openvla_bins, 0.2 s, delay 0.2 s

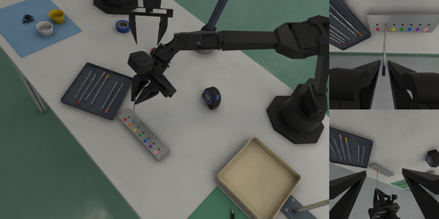R -56 -223 779, -6 92 38, 99 -1 17, 66. L -84 -28 679, -59 72 36, 64 69 -34, 13. Camera 713, 14 -53 -84

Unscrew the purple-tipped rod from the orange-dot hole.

128 128 128 128 128 128 255 127 131 133 119 159 173 49
